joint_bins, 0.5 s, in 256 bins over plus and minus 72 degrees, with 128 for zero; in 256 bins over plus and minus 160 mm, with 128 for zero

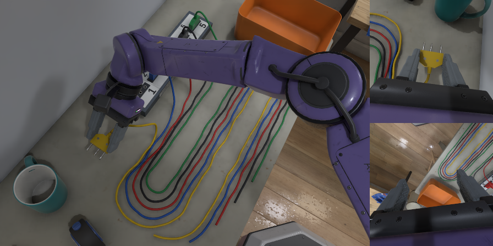R joints 144 4 65 81 114 104 -151, 421 50 359, 0 0 -100, 0 100 0, 94. L joints 99 0 -53 60 42 -76 -58, 486 583 61, -41 44 -79, 74 68 -1, 44. Torso joints 742. Camera 203 543 701, 40 -20 -89, -25 -96 10

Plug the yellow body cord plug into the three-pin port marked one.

128 128 128 128 128 128 128 255 158 141 155 142 124 151 45 110 127
